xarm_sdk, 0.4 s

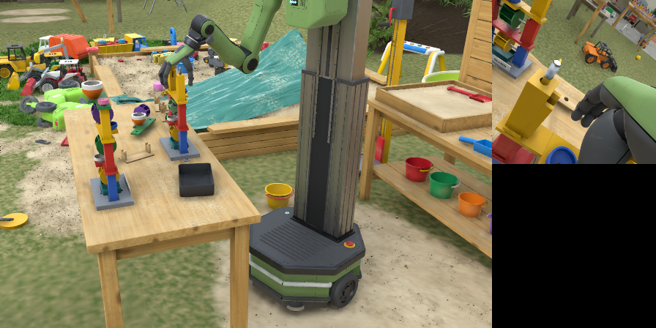R 485 -240 258, 0 1 -100, 93 -36 -1, 73, tips 15 3 125, 21 91 125, 4 91 125, -12 91 121. Base. Camera 1552 1247 776, -62 -66 -42, -73 68 1
arm.set_servo_cartesian([484.5, -240.4, 257.9, -179.6, -0.6, 68.7])
arm.set_gripper_position(645)
arm.move_thumb(15.1, 3.1, 124.8)
arm.move_index(21.0, 91.0, 125.3)
arm.move_middle(3.9, 90.9, 125.1)
arm.move_ring(-12.2, 91.1, 121.3)
base.move(0.0, 0.0, 0.0)

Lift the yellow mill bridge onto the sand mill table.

arm.set_servo_cartesian([484.7, -240.3, 252.2, -179.7, -0.6, 68.7])
arm.set_gripper_position(643)
arm.move_thumb(15.2, 2.8, 124.7)
arm.move_index(21.0, 90.7, 124.6)
arm.move_middle(3.9, 90.6, 125.1)
arm.move_ring(-12.2, 90.9, 121.3)
base.move(0.1, 0.0, 0.0)
